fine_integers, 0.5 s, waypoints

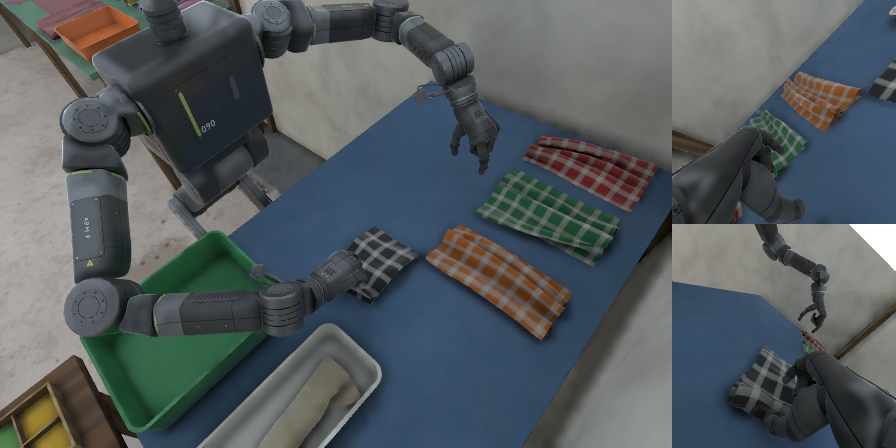R 469 -49 35, 0 36 -93, -1 93 36, 31, tips 15 15 125, 15 78 125, 6 44 74, -10 41 64, -22 39 60. L 519 342 101, 0 0 -100, -97 26 0, 47, tips 15 -4 124, 15 -89 125, 6 -43 74, -10 -40 66, -21 -39 60. Base. Camera 779 -311 740, -48 39 -79, 74 66 -12
46889,-4924,3539,86,-30867,-5739,3087,1488,1517,12453,1491,7808,12542,645,4399,7376,-1024,4132,6449,-2162,3887,5951,51887,34240,10113,19125,-24879,0,4705,1516,-418,12417,1508,-8938,12540,622,-4308,7386,-1015,-4046,6623,-2145,-3894,5991,0,0,0

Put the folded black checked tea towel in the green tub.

46868,-4877,6922,81,-31365,-2174,3080,1494,1566,12457,1488,7826,12555,646,4407,7351,-1026,4084,6511,-2128,3891,5956,51886,34268,10104,19126,-24879,1,4724,1504,-472,12447,1500,-9019,12493,622,-4309,7397,-1018,-4051,6631,-2115,-3894,5999,6,-1,-1
